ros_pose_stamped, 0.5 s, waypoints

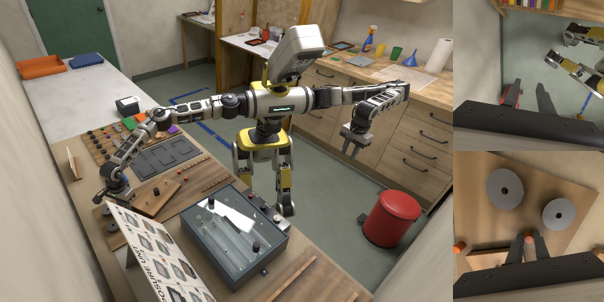R 298 -701 24, 0 0 -100, -53 -85 0, 22. L 323 232 202, 0 -1 -100, -93 -37 0, 32. Base. Camera 1034 -423 888, -76 15 -64, 18 98 1
right_pose: {position: {x: 0.2983, y: -0.7015, z: 0.0241}, orientation: {x: -0.961, y: 0.278, z: -0.001, w: 0.001}}
right_gripper: {position: 0.0216}
left_pose: {position: {x: 0.3230, y: 0.2318, z: 0.2023}, orientation: {x: 0.827, y: -0.562, z: 0.002, w: 0.002}}
left_gripper: {position: 0.0325}
base: {forward: 0.0000, left: 0.0000, turn_left: 0.000}

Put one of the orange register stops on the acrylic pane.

right_pose: {position: {x: 0.2984, y: -0.7015, z: 0.0244}, orientation: {x: -0.961, y: 0.278, z: 0.002, w: 0.000}}
right_gripper: {position: 0.0086}
